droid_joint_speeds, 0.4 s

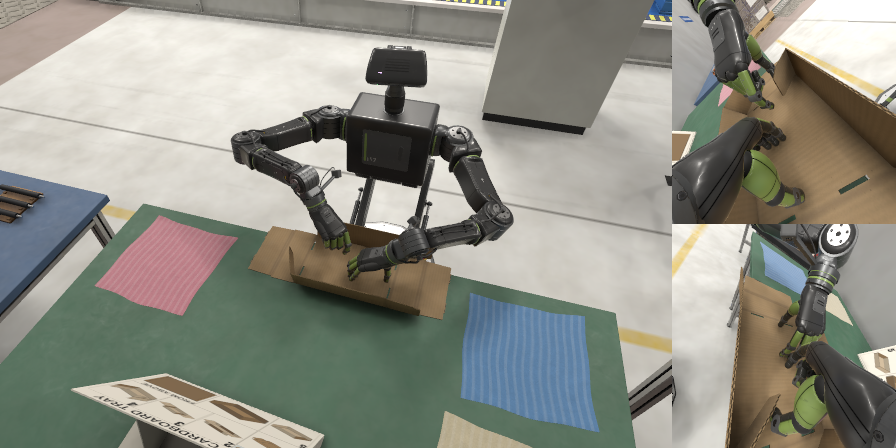R joints 96 40 -84 104 94 -63 5, 470 -55 57, -1 -1 -100, 49 87 -1, 42, tips 13 9 119, 15 88 121, 6 44 74, -10 40 66, -22 39 59. L joints 81 31 -68 79 105 -77 -44, 517 68 17, 1 -1 -100, 1 100 -1, 76, tips 15 -1 124, 21 -92 125, 4 -92 125, -12 -93 122, -27 -93 108. Torso joints 236. Base. Camera 1233 220 1014, -64 -23 -73, -32 95 -2

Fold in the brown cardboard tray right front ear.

[0.05, 0.04, 0.13, -0.17, 0.26, -0.17, -0.38, 0.56, 0.003, -0.002, 0.001, 0.000, 0.000, 0.000, 0.000, 0.000, 0.000, 0.000, 0.000, 0.000, 0.000, 0.000, 0.000, 0.00, 0.00, 0.00, 0.00, 0.00, 0.00, 0.00, 0.36, 0.000, 0.000, 0.000, 0.000, 0.000, 0.000, 0.000, 0.000, 0.000, 0.000, 0.000, 0.000, 0.000, 0.000, 0.000, 0.000, 0.000, 0.000, 0.000]
